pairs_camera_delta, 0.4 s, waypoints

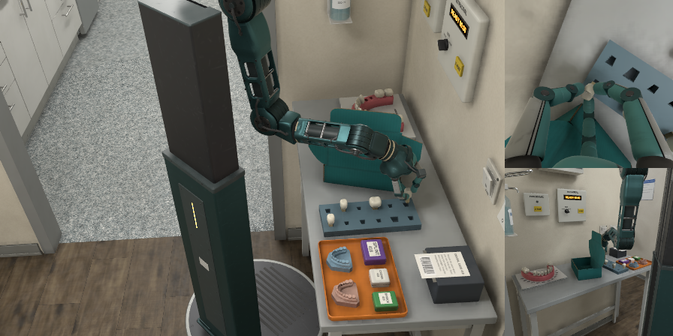R 436 64 1540, 40 70 59, -92 33 23, 16, tips 0 -17 151, 14 8 152, -15 8 152. Base. Camera 1135, -7 -77 -63

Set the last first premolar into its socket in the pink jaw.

position x=-2 y=-111 z=-95 rotation rx=-8.8 ry=-3.9 rz=-14.6 grip=-14 thumb thumb_x=+0 thumb_y=+14 thumb_z=-7 index index_x=-18 index_y=-11 index_z=-11 middle middle_x=+18 middle_y=-10 middle_z=-11 | base forward=+0 left=+0 turn_left=+0.0
